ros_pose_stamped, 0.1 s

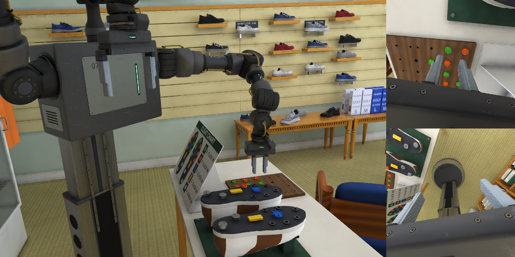R 366 -125 1355, 0 0 -100, 0 -100 0, 110. L 385 443 943, 0 0 -100, -72 -69 0, 31. Base. Camera 908 -529 1442, -64 72 -28, 76 65 -5
right_pose: {position: {x: 0.3662, y: -0.1248, z: 1.3552}, orientation: {x: -1.000, y: 0.000, z: 0.001, w: 0.000}}
right_gripper: {position: 0.1100}
left_pose: {position: {x: 0.3851, y: 0.4426, z: 0.9426}, orientation: {x: -0.920, y: 0.391, z: 0.002, w: 0.000}}
left_gripper: {position: 0.0306}
base: {forward: 0.0000, left: 0.0000, turn_left: 0.000}

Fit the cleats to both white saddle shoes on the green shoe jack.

right_pose: {position: {x: 0.3658, y: -0.1247, z: 1.3554}, orientation: {x: -1.000, y: 0.000, z: 0.000, w: 0.000}}
left_pose: {position: {x: 0.3531, y: 0.4745, z: 0.9079}, orientation: {x: -0.937, y: 0.349, z: 0.002, w: 0.000}}
